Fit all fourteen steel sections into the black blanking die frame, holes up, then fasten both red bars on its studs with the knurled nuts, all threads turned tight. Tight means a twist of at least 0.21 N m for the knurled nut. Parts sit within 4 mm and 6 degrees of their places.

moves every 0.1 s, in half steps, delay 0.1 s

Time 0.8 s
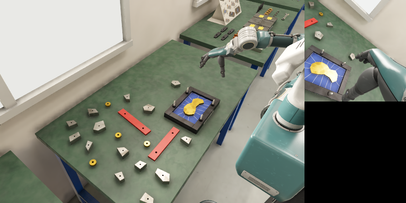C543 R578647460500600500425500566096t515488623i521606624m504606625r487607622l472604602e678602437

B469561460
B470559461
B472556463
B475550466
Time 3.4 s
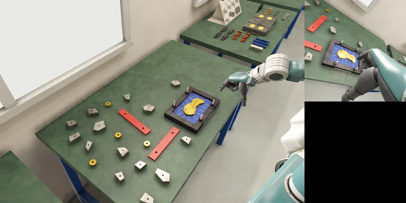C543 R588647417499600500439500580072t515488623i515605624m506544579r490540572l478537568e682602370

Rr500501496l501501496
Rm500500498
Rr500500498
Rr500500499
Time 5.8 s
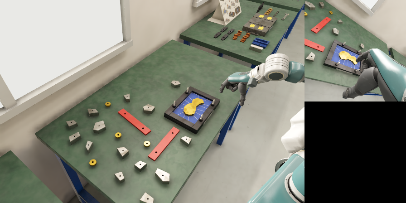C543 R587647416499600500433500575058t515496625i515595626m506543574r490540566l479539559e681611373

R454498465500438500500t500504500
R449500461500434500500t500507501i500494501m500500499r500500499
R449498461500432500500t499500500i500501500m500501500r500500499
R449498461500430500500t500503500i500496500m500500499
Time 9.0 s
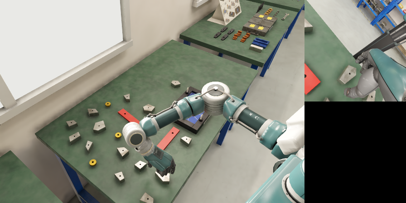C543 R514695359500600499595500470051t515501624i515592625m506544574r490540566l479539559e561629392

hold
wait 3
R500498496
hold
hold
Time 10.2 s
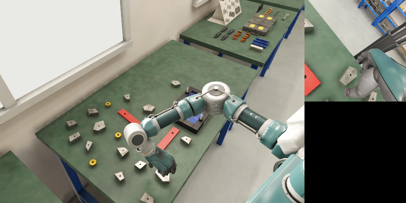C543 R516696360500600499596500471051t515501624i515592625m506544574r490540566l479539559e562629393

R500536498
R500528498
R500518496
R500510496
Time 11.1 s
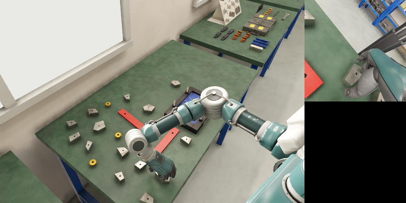C543 R516704360500600499596500471051t515501624i515592625m506544574r490540566l479539559e562634392

hold
Rt500506500i500494500
Rt500505500i500494500
Rt500505500i500499500
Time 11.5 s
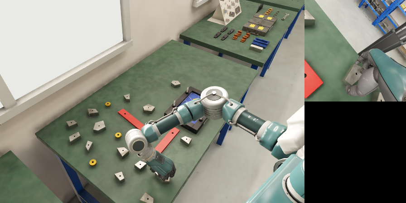C543 R516704360500600499596500471040t515510624i515585625m506544574r490540566l479539559e562634392

Rt500504500
Rt500507500i500491500m500500499r500500499l500500499
Rt501516498i501480498m500500497r500500497l500500497
Rt502524497i502472496
Rt502524496m500500497r500500497l501501497
Rt502526495i503473495m500500497r500500497
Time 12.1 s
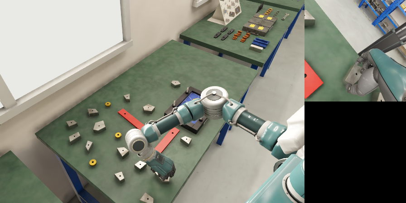C543 R516704360500600499596500471035t515512624i515582625m506544571r490540564l479539557e562634392

Ri503474495m500500497r500500497l501501498
Rm500500497r500500497l500500498
hold
R500498498m500500497r500501497l500500498
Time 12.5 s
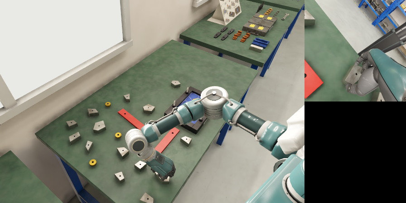C543 R516704360500600499596500470035t515513624i516582625m506544567r490540560l479540554e562634392

R500488500500502502500
R500472502500506502500t501525496m500500497l500501498e506478508
R505446512500520500500m500501498r499501499
R507422522500536500500
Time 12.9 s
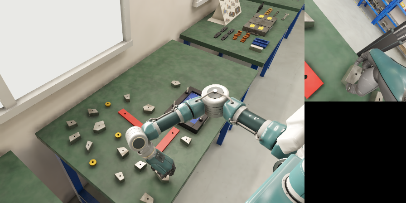C543 R516701361499600499595501467035t515512624i516582625m506544564r490541557l479541552e563633393

R510412533498554500500
R513418541498568502500r500501499e567464540
R513438547498576502500e571472540
R513458547498576502500e574486535
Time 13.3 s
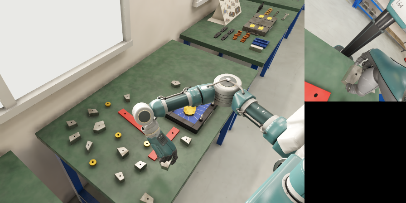C543 R518684368498600499573501432036t515512624i516582625m506545563r490542556l478541551e573626399

R513480545498576502500e576500531
R513492545500576502500e580502527
R513498545500576502500e582502523
R513498545500576502500e581500519
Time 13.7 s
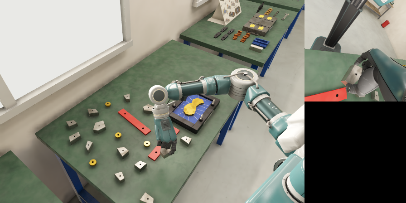C543 R520681379497600500527501404036t515512624i516582625m506545563r490542556l478541551e589624406

R513498545500576504500e583500515
R513496545500576504500e583494509
R513496545502576504500e581496507
R513496545502576502500e578492501
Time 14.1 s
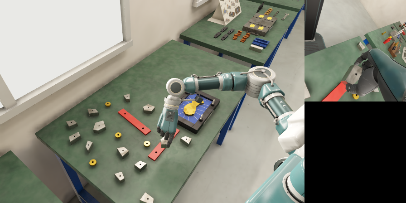C543 R523681389495600502473501404036t515512624i516582625m506545563r490542556l478541551e606623409

R513498543502576502500e572488497
R511496545502576504500e566484496
R511494545502576504500e560482492
R511494545502576502500e554474491
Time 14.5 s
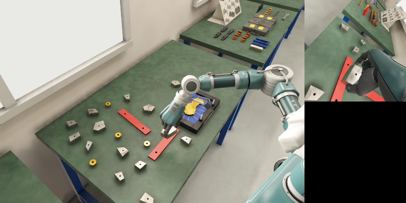C543 R525681399496600506426501432036t515512624i516582625m506545563r490542556l478541551e621621409

R513498543504576500500
R511492545504576502500
R511496543504576502500
R511496545504576500500
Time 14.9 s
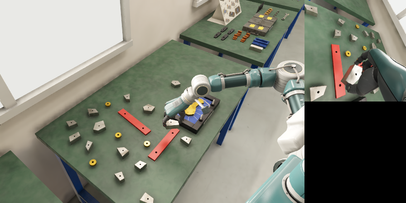C543 R528681409499600508402501480036t515512624i516582625m506545563r490542556l478541551e630615407

R509496546504576500500
R509496546504578500500
R511496545504578500500e484492503
R511496545504578498500t502526495m500500499e474492506
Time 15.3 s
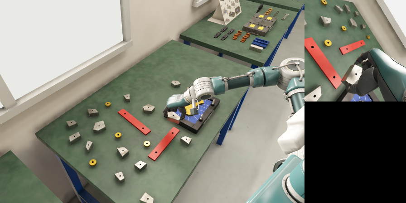C543 R530681419504600509406501534036t515512624i516582625m506545563r490542556l478541551e632612406

R511496545504578498500e462494506
R509498548504578498500e458498507
R509496548504578498500e452500507
R511496547502578496500e442496506
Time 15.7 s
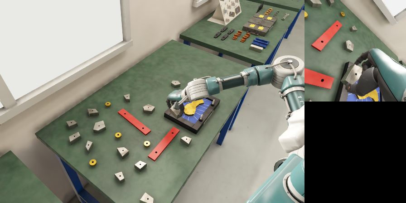C543 R533681429509599506438501578036t516512624i516582625m506545562r490542556l478541551e625610408

R513496547502578496500
R513496547502576496500
R511496545502576496500
R511496545502576496500e432504498
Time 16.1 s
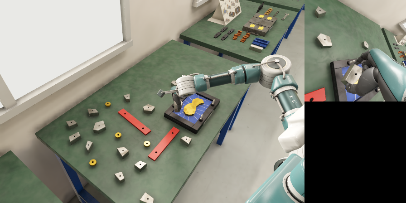C543 R535681440513599500488502599036t516512624i516582625m506545562r490542556l478541551e615610409

R511498541500572496500
R510500537500564496500
R508504528500548498500
R505506516502530498500
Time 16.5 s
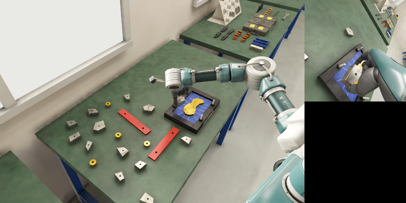C543 R538682449513599493536502593036t516512624i516582625m506545562r490542556l478541551e602612408

R502502506502514498500
hold
hold
hold
R500496496
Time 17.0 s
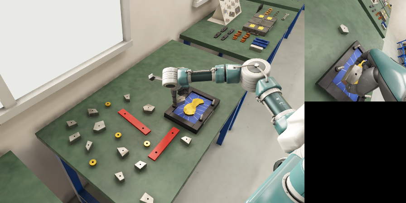C543 R538683450513599492545501589036t516512624i516582625m506545562r490542556l478541551e598614408

hold
R502504498498500496500
R504514502497502492500
R502534500
R500544498500500498500
R500538496e488522501
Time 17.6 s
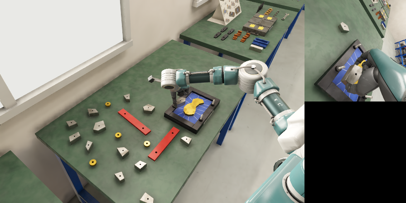C543 R539687451516598490546501589036t516512624i516582625m506545562r490542556l478541551e596616408

R500522498e492510499
R500514496500500500500e494508498
R500514496e496512498
R500506498e496506498
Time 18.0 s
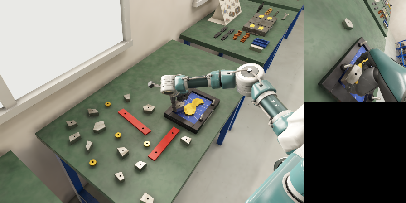C543 R539694451516598490545502589036t516512624i516582625m506545562r490542556l478541551e595620408

R500504496
R494498496
R490496495
R492500495
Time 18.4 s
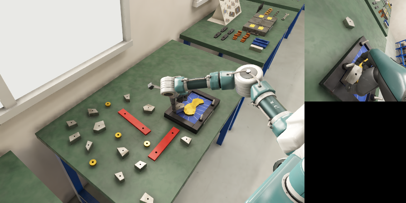C543 R538696451516598490545502589036t516512624i516582625m506545562r490542556l478541551e594621407

R498502496
R500506496
R502508496
R502508496
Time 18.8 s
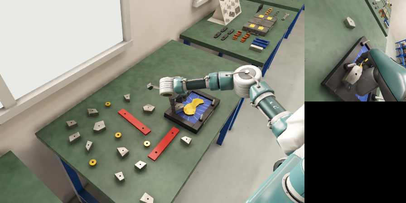C543 R538697451516598490545501589035t516513624i516582625m506545562r490542556l478541551e593621407

R502508498t501519497i501480497
R500504498t500507500i500493500
Rt500499500i500501500
Ri500502500
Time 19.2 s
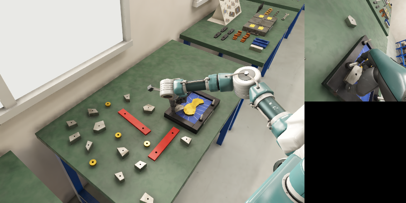C543 R538699451516598490545501589037t515512624i515582625m506545562r490542556l478541551e593623407

Rt500499500
Rt500498500i500502500
Rt500493500i500505500m500500502r500499501l500499501
Rt500494500i500506500m500499506r500497503l501498503
Ri500502500m500498507r500499506l500498505
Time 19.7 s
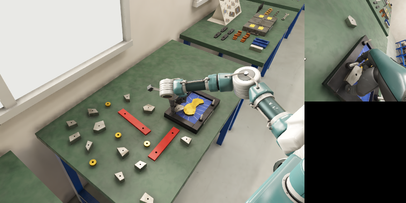C543 R538699451516598490545501589043t515508625i515586625m506545563r490542556l478541551e593623407

Rt500499500m500499507r500499505
Rt500501500m500500506l500500502
Rr500500502l501500502
Rr500500502
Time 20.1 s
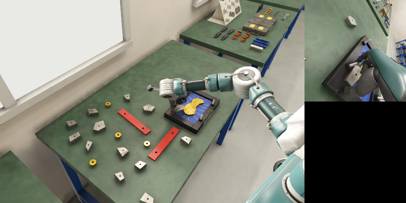C543 R538699451516598490545502589047t515504624i515589625m506543572r490540562l478539556e593623407

Rr500500502
Rr500500502l500500502
R500496496r500500502
R500486496
R500474496t500502500i500497500
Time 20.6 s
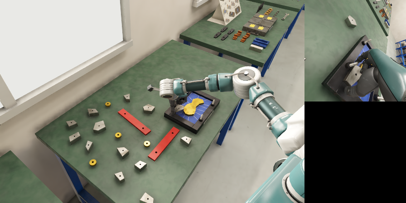C543 R538699451516598490545501589046t515505624i515588625m506543574r490540566l479539559e593623407

R500454496t500508500i500492500
R499442492500496500500t500503500i500498500
R494444474500482500500t500507500i500493500r500500499e518460501
R487458455500468502500t500501500i500498500r500501500e526464502
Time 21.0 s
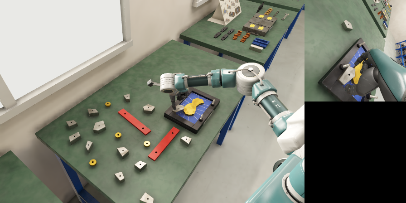C543 R538689450516598491543502590039t515510625i515584625m506543574r490540566l479539559e595619408

R478474431502450504500t500503500i500495500r500500501
R472490414502438504500t500503500i500497500r500500501
R470498402500430504500
R467500398498426504500i500497500e534488502
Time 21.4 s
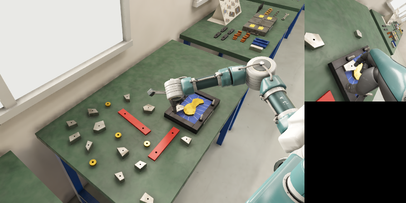C543 R533685435516599498507501600032t515514625i515578626m506543574r490540566l479539559e602612408

R467500398498426504500t501511498i501488498m500500499r500500498l500500499e528486500
R470500400498426504500t500501500i499500500m500500501r500500499l501500500
R470498400498426504500t499499500i499504500m500500501
R470500400496426504500t499496501r500500501l500500501
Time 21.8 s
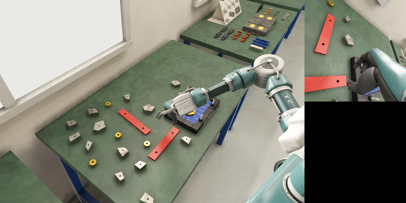C543 R527685415513599506455501589024t516519624i515573625m506543574r490540565l479539559e608610408

R470500400496426504500i500502500e516498501
R468500402496426504500e506498500
R468498402494426502500e502494500
R468500400494426502500e496496500
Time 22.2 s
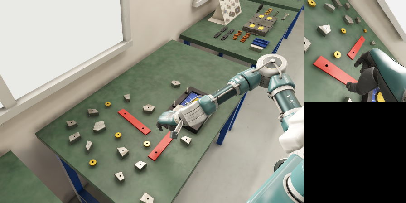C543 R520685395506599509416500554029t515516625i515577625m506543574r490540566l478539560e610610408

R468500402494426502500e486496499
R468500402494426502500e476492498
R468500402494426500500e462486494
R468500402494426500500e451482491
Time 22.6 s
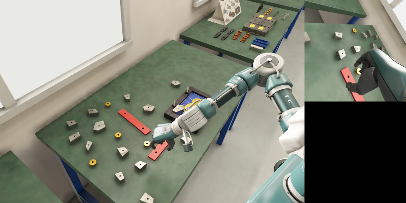C543 R514685375501600508400500503029t515516625i515577625m506543574r490540566l478539560e607608408

R466500402494426500500e439478486
R466502402494426498500e429482482
R466512402494426498500e421512483
R466524404494428498500e421552487
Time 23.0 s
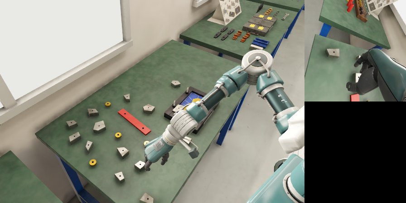C543 R507685354499600504412501452029t515516625i515577625m506543574r490540566l478539560e594604405

R470538410494432498500
R473544418496438498500
R480538437496454498500
R487526459498472498500
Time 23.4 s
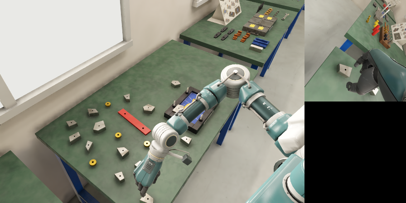C543 R501693337499600500443500418029t515516625i515577625m506543574r490540566l478539560e578617402

R495512482500488500500
hold
R500500498
hold
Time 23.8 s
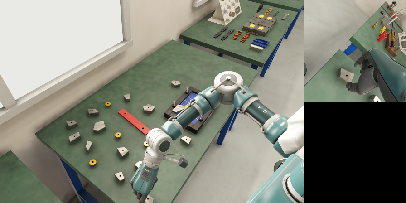C543 R500695334500600500450500413029t515516625i515577625m506543574r490540566l478539560e574623400

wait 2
R504508498500498500500
R506518500
R506530500
R502536498e494516496
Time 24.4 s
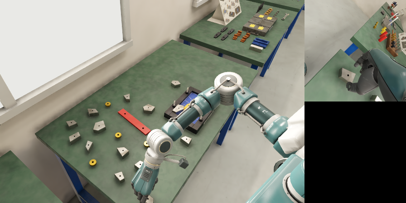C543 R501697334500600499451499413029t515516625i515577625m506543574r490540566l478539560e574624400

R500534496
R498524496
R500512498
R502504498
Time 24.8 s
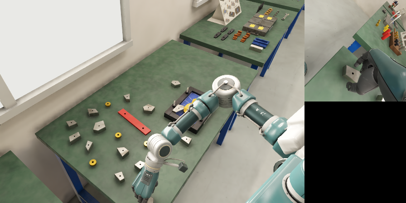C543 R501704334500600499451499413029t515516625i515577625m506543574r490540566l478539560e573627400

hold
Rt500504500i500497500
Rt500506500i500495500
Rt500506500i500495500
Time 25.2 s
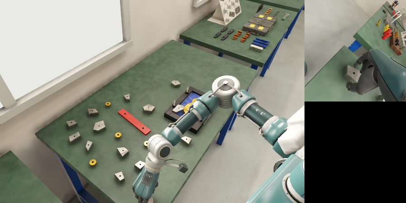C543 R501704334500600499451499413028t515517625i515576625m506543574r490540566l478539560e573628400

Rt500505500i500495500
Rt500505500i500495500
Rt500505500i500495500
Rt500505500i500501500
